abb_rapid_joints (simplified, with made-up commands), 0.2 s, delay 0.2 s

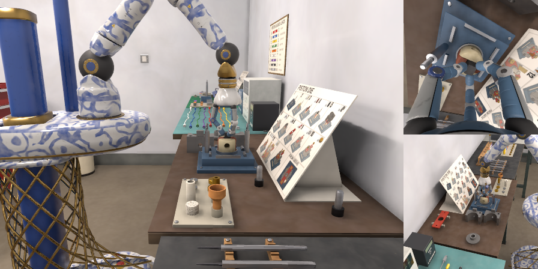R joints 13 32 -8 110 10 37 -8, 479 -141 114, 2 2 -100, 94 -33 2, 19, tips 0 -16 146, 17 10 147, -15 6 146. Torso joints 571. Base. Camera 179 -1050 337, 22 95 -24, 97 -23 -1
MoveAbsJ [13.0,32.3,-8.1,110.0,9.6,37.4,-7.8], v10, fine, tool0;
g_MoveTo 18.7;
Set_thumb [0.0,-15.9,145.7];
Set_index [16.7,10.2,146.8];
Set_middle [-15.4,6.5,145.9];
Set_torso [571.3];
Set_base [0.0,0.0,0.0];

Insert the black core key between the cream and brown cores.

MoveAbsJ [13.2,33.5,-7.8,110.1,9.9,36.2,-8.1], v30, fine, tool0;
g_MoveTo 4.1;
Set_thumb [0.0,-9.4,142.8];
Set_index [2.9,4.6,140.7];
Set_middle [-4.1,2.7,140.8];
Set_base [-0.2,-0.1,0.0];
